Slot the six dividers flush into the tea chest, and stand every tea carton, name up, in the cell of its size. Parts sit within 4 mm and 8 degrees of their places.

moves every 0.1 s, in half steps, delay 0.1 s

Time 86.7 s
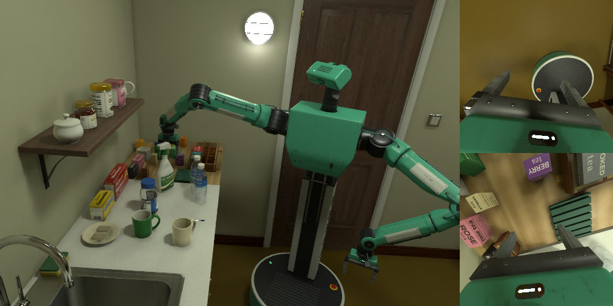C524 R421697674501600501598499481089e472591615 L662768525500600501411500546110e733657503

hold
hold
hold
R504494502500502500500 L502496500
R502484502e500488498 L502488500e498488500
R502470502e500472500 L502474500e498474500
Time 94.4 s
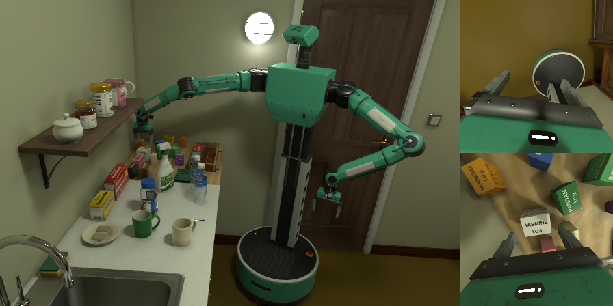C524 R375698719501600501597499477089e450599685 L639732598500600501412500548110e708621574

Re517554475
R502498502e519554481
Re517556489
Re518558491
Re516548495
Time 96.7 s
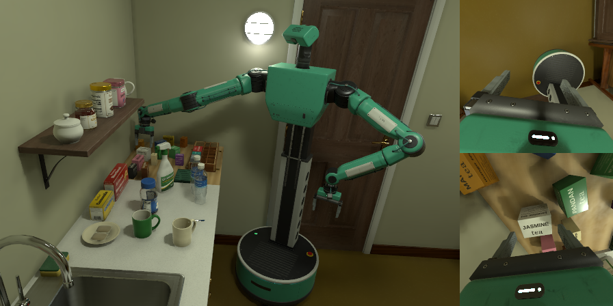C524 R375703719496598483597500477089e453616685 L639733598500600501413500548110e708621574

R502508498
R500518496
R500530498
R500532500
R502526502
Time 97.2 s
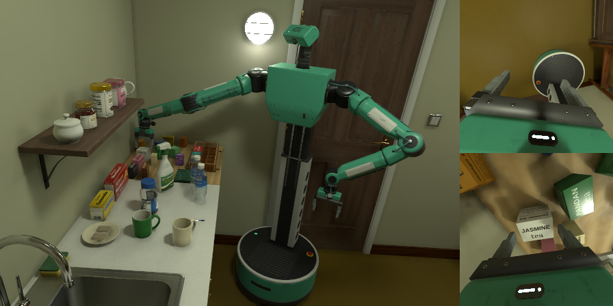C524 R375709718496598483597500478089e453620688 L639733598500600501413500548110e708621574

R504514502500500500476
R504504502
hold
R502498500
R502494500
R502470500500500500492
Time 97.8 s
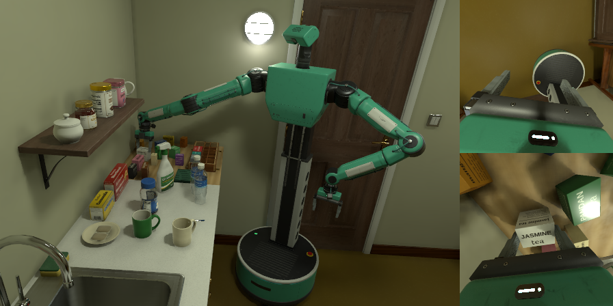C524 R375711718496598483597500478071e454621689 L639733598500600501412500548110e708621574

R504442500500498500500e499474472
R514416505500490500500
R526404511500478500500
R551414522500466500500
R578434538502456500500
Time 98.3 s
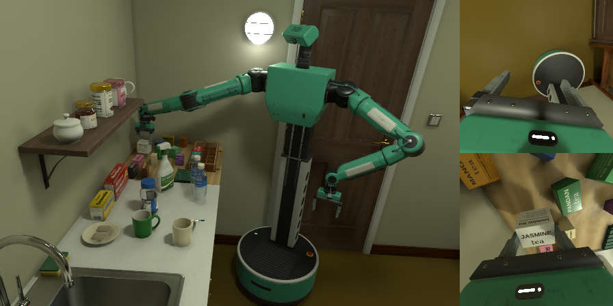C524 R378693719498598482599500488071e453610679 L639733598501600501412500548110e708621574

R596460545500448500500
R602476549500444498500
R604490551500442498500
R606494551500440498500
R606496553500438498500
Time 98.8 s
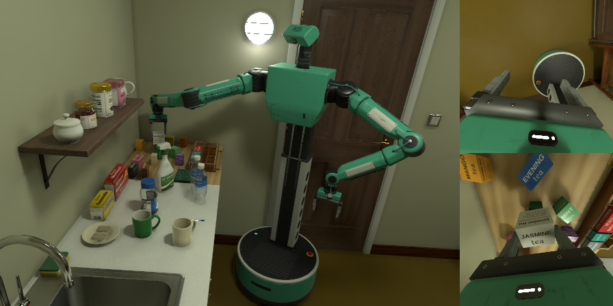C524 R403685731506598483594500535071e457610671 L639733598501600501413500548110e708621574

R604494553502436500500e519534481
R604494553502436500500e519538485
R604494553500438498500e519538489
R604494553500438498500
R606496553500440498500
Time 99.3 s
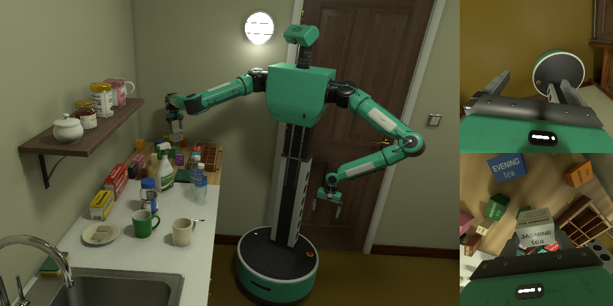C524 R429684744514598489560500580071e461618668 L639733598500600501412500548110e708621574

R606496553500444498500
R604498555500446498500
R602504553500450500500
R596514551500456500500
R568536535500470498500
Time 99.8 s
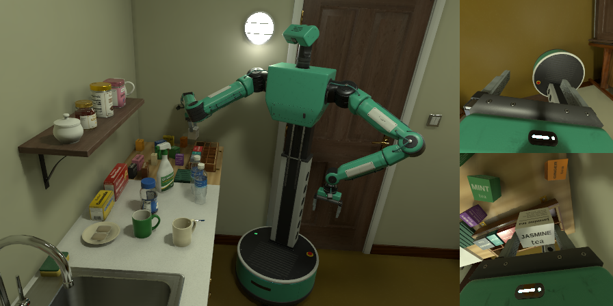C524 R456685757518598497515501599071e465629670 L639733598500600501413500548110e708621574

R539554520502482498500e520542507
R516552509e518532501
R506536504500498500500e510518500
R500518500
hold
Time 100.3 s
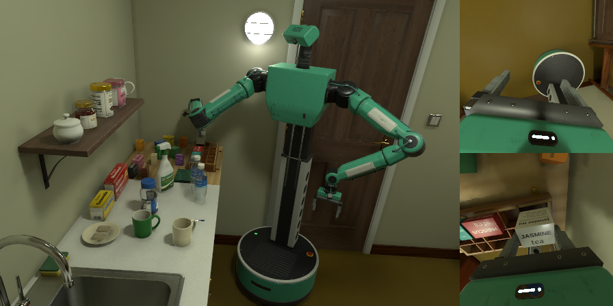C524 R463696761519598499503500600071e468636671 L639733598500600501412500548110e708621574

R502498502
hold
hold
R496502502
R494506502
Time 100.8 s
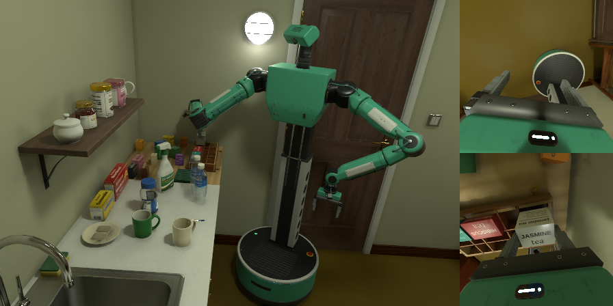C524 R463696761519598499503500600071e468636671 L639733598500600501413500548110e708621574

R496514502
R500518502
R502514500
R502504500
hold
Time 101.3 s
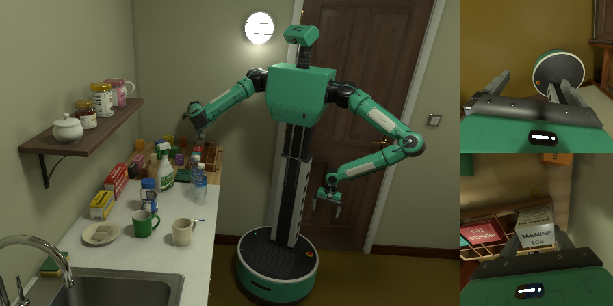C524 R462700761519598499503500600071e468637672 L639733598500600501413500548110e708621574

hold
R502512502
R502528502
R502536502
R500534500
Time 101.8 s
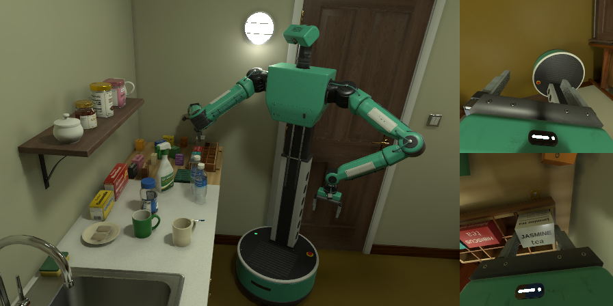C524 R462705761519598499503500600071e469638672 L639733598500600501413500548110e708621574

R502524500
R502514502500500500510
R502506502
hold
hold
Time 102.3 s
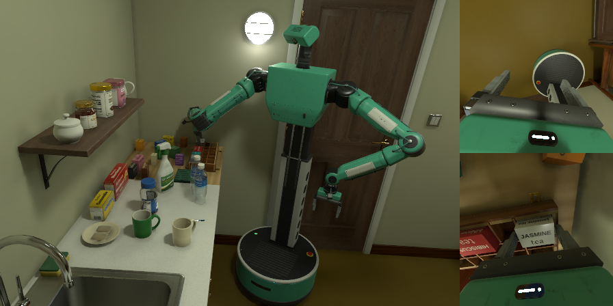C524 R462709761519598499503500600081e470640673 L639733598500600501412500548110e708621574

R502494500
R502474500
R498452504500494500500
R483448513500476498500
R469456521500458494500
R459472526500448492500
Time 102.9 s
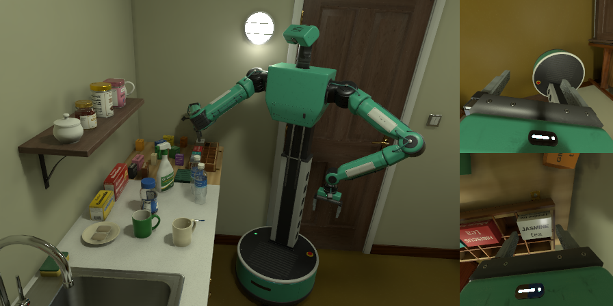C524 R459700762520598502492500600081e469639673 L639733598500600501413500548110e708621574

R457484526502446494472
R457492526502446494500
R459496526502448494500
R459498526504448494500
R459498526504446496500
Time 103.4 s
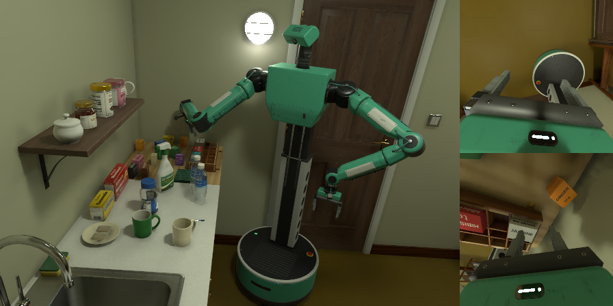C524 R448697769523596514446501584053e471644677 L639733598500600501413500548110e708621574

R459500524504446496500
R457502526506448496500e517530517
R455508526506448496500
R455514526506450498500
R465518520504460498500
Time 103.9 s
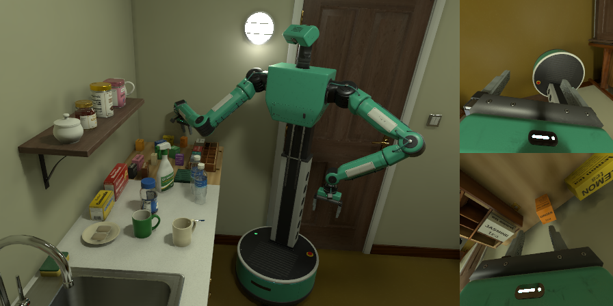C524 R436698775517594528413501549053e474651681 L639733598500600501412500548110e708621574

R479520513502472498500
R492514506502486500500
hold
hold
hold
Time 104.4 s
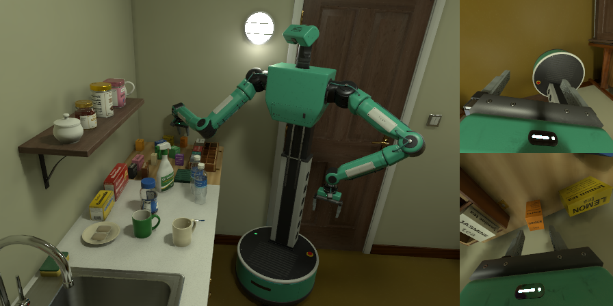C524 R432702777512594533406501533053e476654683 L639733598500600501412500548110e708621574

R502512500
R502524500
R502534500
R500538502
R502532502
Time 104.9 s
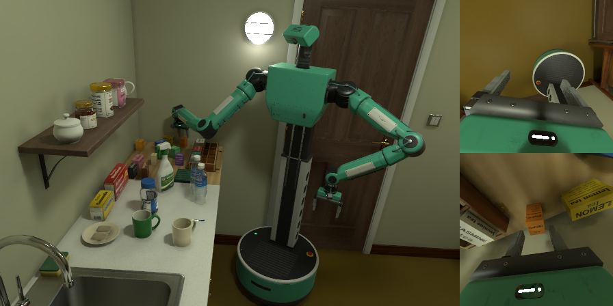C524 R432707777512594533406501533053e478655684 L639733598500600501413500548110e708621574

R502518502498500500476
R502506502
R502500502500500502500
hold
R502496500
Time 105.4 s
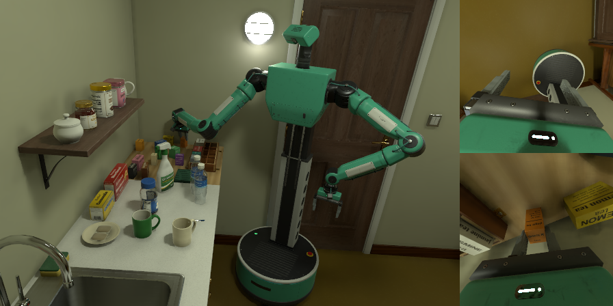C524 R432711777512594532406500533035e478656684 L639733598500600501412500548110e708621574

R502474500500504500492
R504446498500510500500
R513420489500518500500
R525408473500528500500
R540414454500534498500
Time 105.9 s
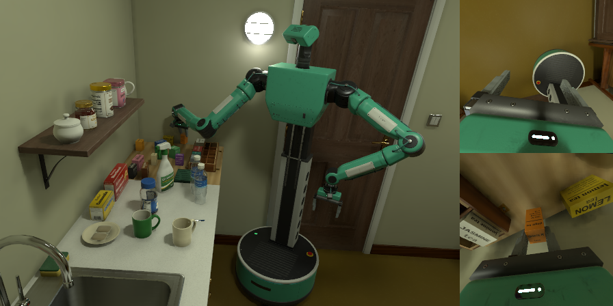C524 R433699775514594531409500542035e475650680 L639733598501600501412500548110e708621574

R553430438500538498500
R562454425500542498500
R568474415498544498500
R570488411498546498500e536480426
R570492411500548498500
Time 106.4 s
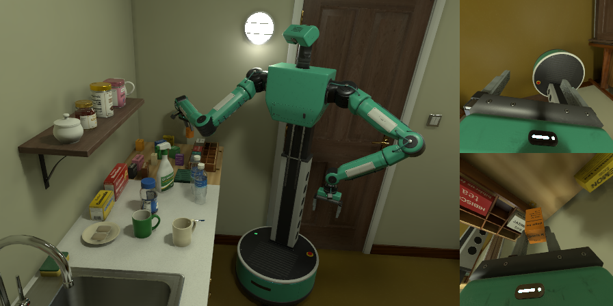C524 R448685757525594524430500572035e479643662 L639733598500600501413500548110e708621574

R570494409500548498500
R570494409500548500500
R570496409500546500500
R570496409498544498500
R570496411498542498500
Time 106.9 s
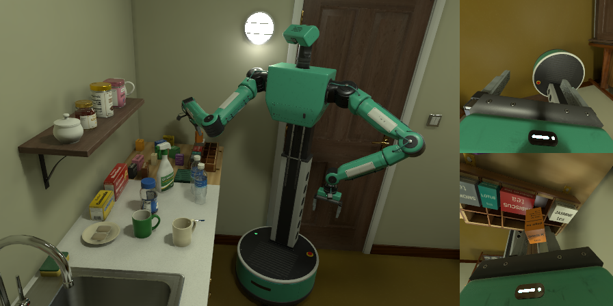C524 R466684733532594512466499594035e490634643 L639733598500600501413500548110e708621574

R568498411500540498500
R566504411500536498500
R562514417498532500500e573472445
R545536442498524500500
R523554471500514500500
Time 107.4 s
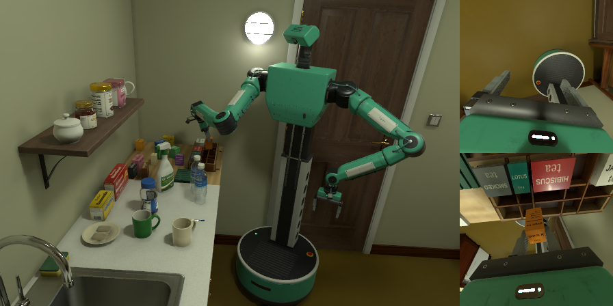C524 R482686710534594500499500600035e507627629 L639733598500600501413500548110e708621574

R506552492
R500540500
R500520504498500500500
hold
hold
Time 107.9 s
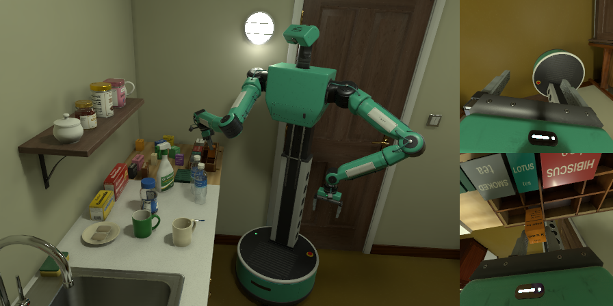C524 R484696708534594499503500600035e509630629 L639733598500600501413500548110e708621574

hold
hold
R500500502
R498502502
hold
R498500504
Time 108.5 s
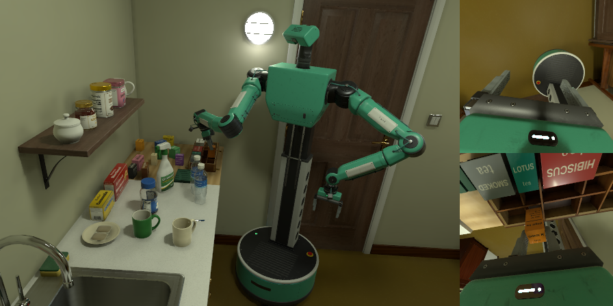C524 R484696708534594499503500600035e509630629 L639733598500600501412500548110e708621574

hold
hold
R502502502
R502508502
R502516502
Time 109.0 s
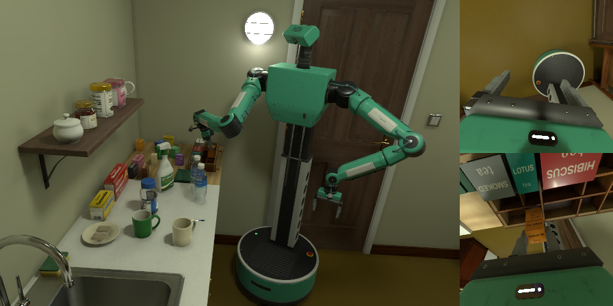C524 R484697708534594499503500600035e509630629 L639733598500600501413500548110e708621574

R502520502
R500514504
hold
R500500502
hold
hold
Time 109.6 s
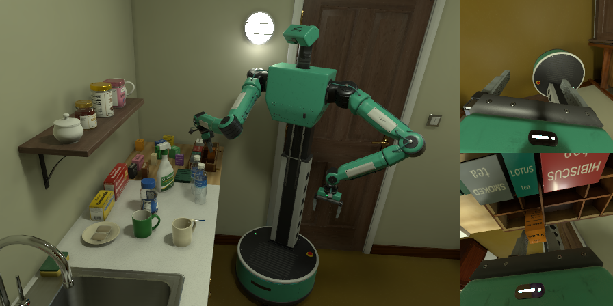C524 R484700708534594499503500600035e510632630 L639733598500600501413500548110e708621574

hold
R500514502
R500528502
R500536504
R500534504
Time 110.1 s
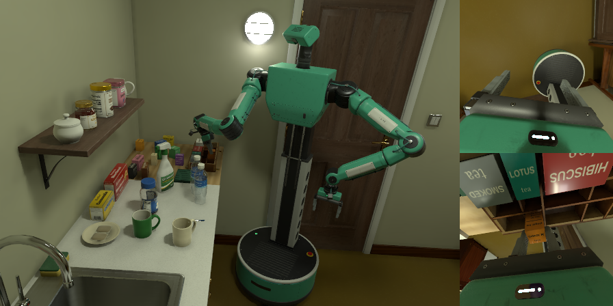C524 R484705708534594499502501600035e510634631 L639733598500600501413500548110e708621574

R500526502
R500516502500500500510
R500508502500500500509
hold
hold
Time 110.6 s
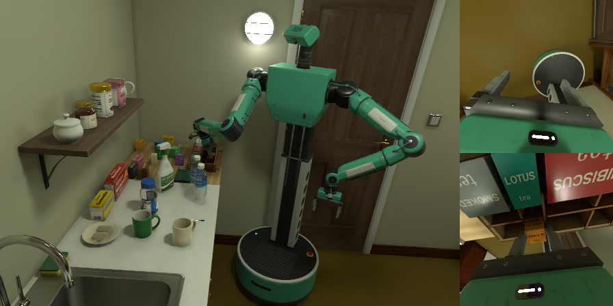C524 R484709708534594499503500600044e511636632 L639733598500600501412500548110e708621574

R500494502
R500472502
R492450506500500502500
R459446516500500506500
R424456531499502512500
R400474537501502516500
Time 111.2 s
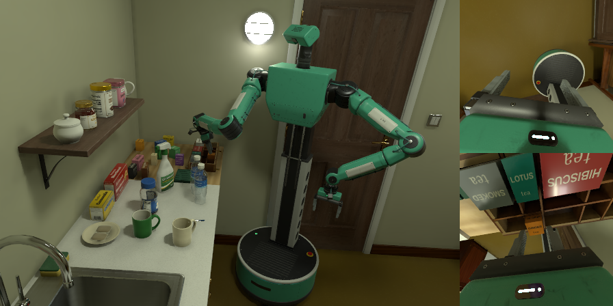C524 R479700710531595499503500600044e504632633 L639733598500600501413500548110e708621574

R392488541501500518521
R390498543501500520500
R390500543501502522500
R390500541501502524500
R390498541501502524500
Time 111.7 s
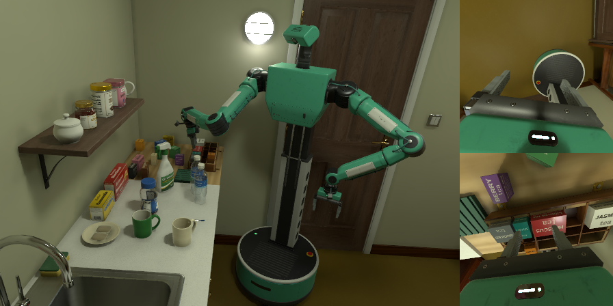C524 R450697720515599500504500600065e488632643 L639733598500600501413500548110e708621574

R390500541501502526500
R390500541501502526500
R390500541501502528500
R390498541501502528500
R390498541503502528500
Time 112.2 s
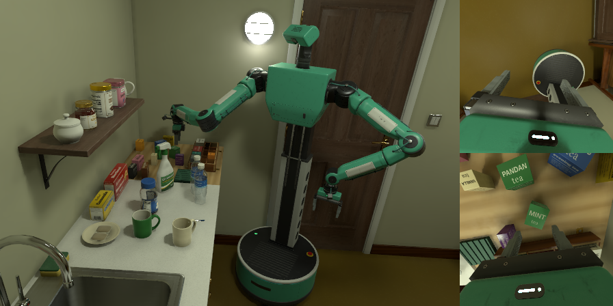C524 R421697730492600500505500600065e475632656 L639733598500600501413500548110e708621574

R390498541503502526500
R390498541501502526500
R390496541501502526500
R390496541503502526500
R392496539503502524500
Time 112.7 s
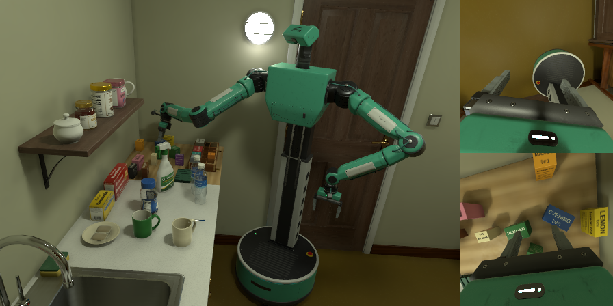C524 R392697741471596502507500600065e465632671 L639733598500600501413500548110e708621574

R392498539501500524500
R394502539501500522500
R404508536501502518500
R420512530501502516500
R447518522
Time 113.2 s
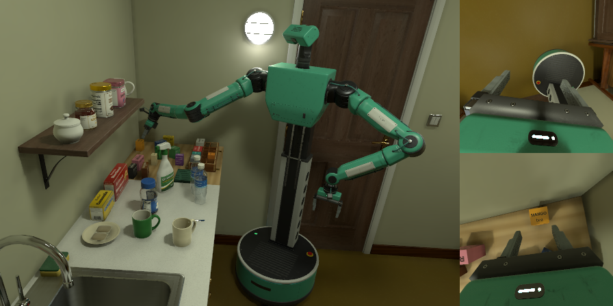C524 R364698751455589504508499600065e458631691 L639733598500600501413500548110e708621574

R471520511500500508500
R490514504
hold
hold
hold
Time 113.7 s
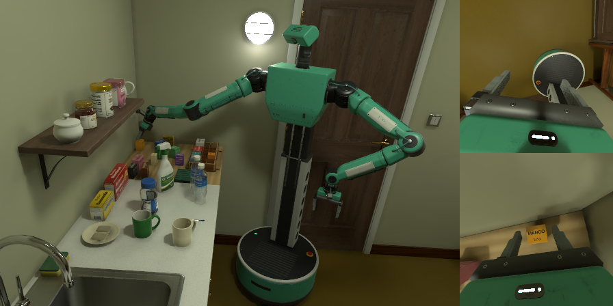C524 R358702753451587504508500600065e457632696 L639733598500600501412500548110e708621574

hold
hold
R504498500
R506496498
hold
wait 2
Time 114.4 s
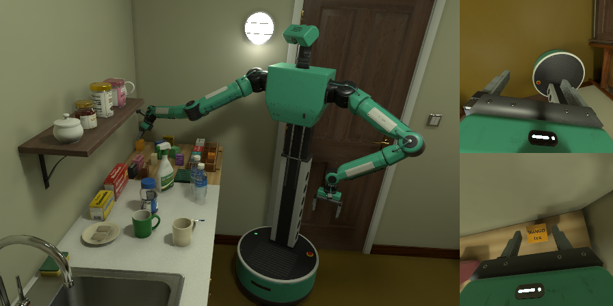C524 R359702753451587504508500600065e457632696 L639733598500600501413500548110e708621574

R502508502
R500522500
R502532500
R502536500
R502528500
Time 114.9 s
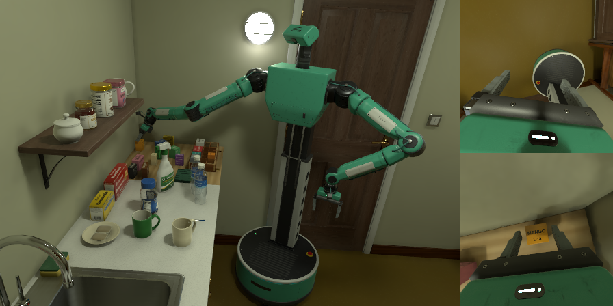C524 R359707752451587504508500600065e458635699 L639733598500600501413500548110e708621574

R504516500500500500476
R504504500
hold
hold
R502494500500502502500
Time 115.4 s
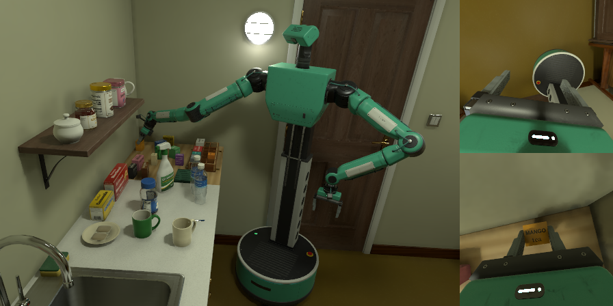C524 R359711752451587504508499600047e459636700 L639733598500600501412500548110e708621574

R504470502500508502492
R508442502500518500500
R524416503500534500500
R542406504500550500500
R564416503500558500500
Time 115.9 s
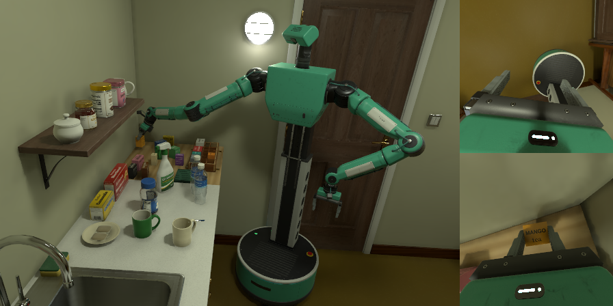C524 R361698753452587513526500597047e458630686 L638733598501600501412500548110e708621574

R582434502500562498500
R594460502500564498500
R598478503500564498500
R598490501500564498500
R596494500502564498500e533502445
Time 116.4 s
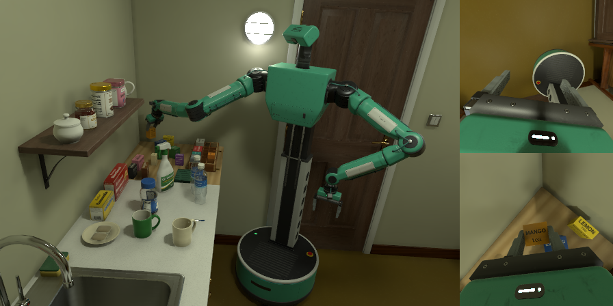C524 R383686753466587536574500568047e465624665 L639733598500600501413500548110e708621574

R594496500502564498500e530504455
R592498500500562498500e526502463
R592498498500564498500
R592498498500564498500
R590496496500564500500
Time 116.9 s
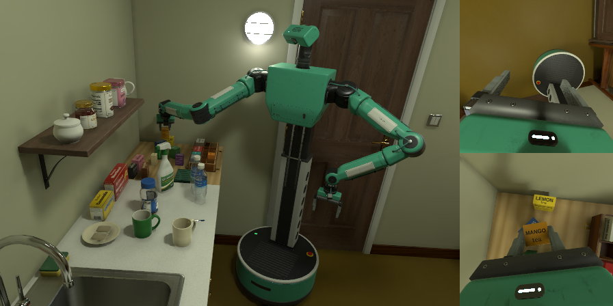C524 R407685752492587549599500517047e471624655 L639733598500600501413500548110e708621574

R590498496500564500500
R592498494500564498500
R592498494500564498500
R592498494498564498500
R592498492498564498500
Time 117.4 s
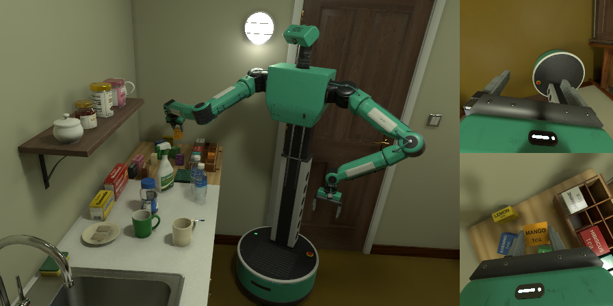C524 R431684751519587546592501460047e473622652 L639733598500600501412500548110e708621574

R592496492500564498500
R595496490500564498500
R597498489500564498500
R599498489500564500500
R603498489498564500500
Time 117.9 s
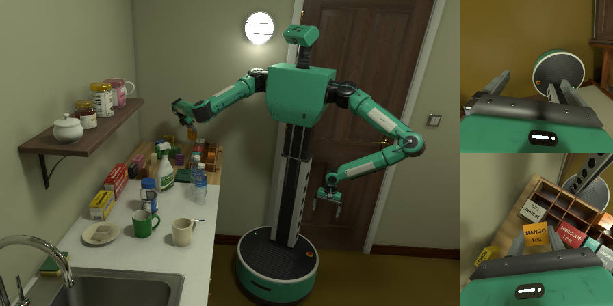C524 R455683747541587528555501417047e472619651 L639733598500600501413500548110e708621574

R609498487498562498500
R611504487498560498500
R605516487500556498500
R578536492500542500500
R544554496500526500500e501530516
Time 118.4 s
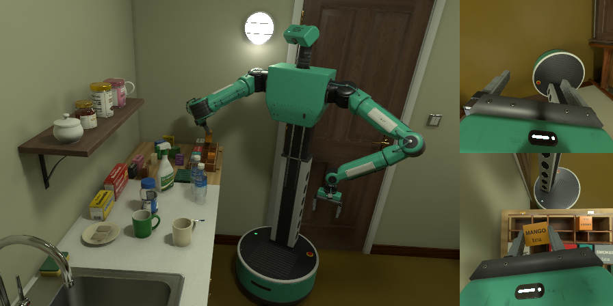C524 R482686744550587503505500400047e469618655 L639733598500600501413500548110e708621574

R518552499e505530512
R506540500
R502520502500500500500
hold
hold
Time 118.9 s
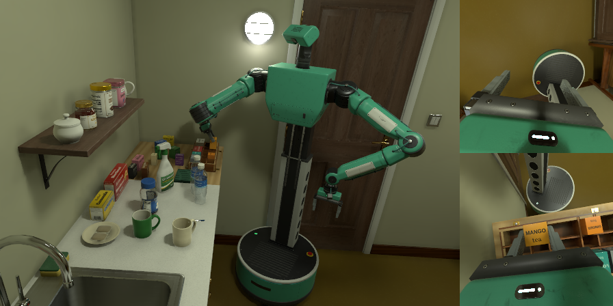C524 R486696743550587499498500400047e470623657 L639733598500600501413500548110e708621574

hold
hold
R500500502
R498500502
hold
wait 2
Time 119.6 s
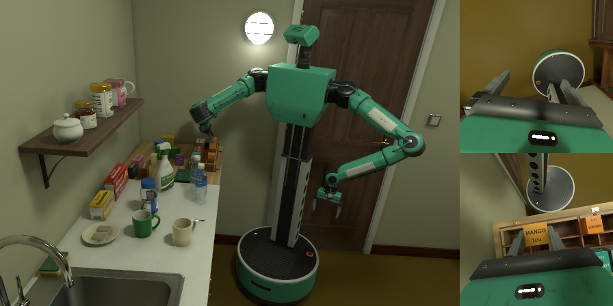C524 R485696743550587499498500400047e470623657 L639733598500600501413500548110e708621574

R502502502
R504506504
R504514504
R502518502
R500514500
hold
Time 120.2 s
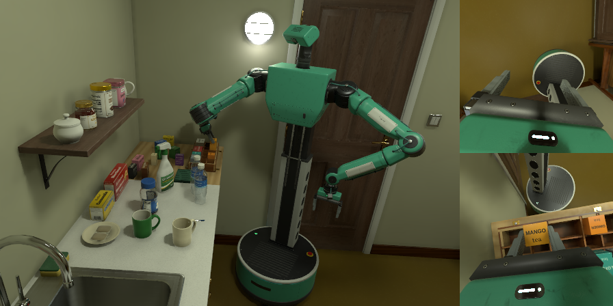C524 R486699744550586499498500400047e470625657 L639733598500600501413500548110e708621574

hold
hold
R502514502
R502528502
R502536502
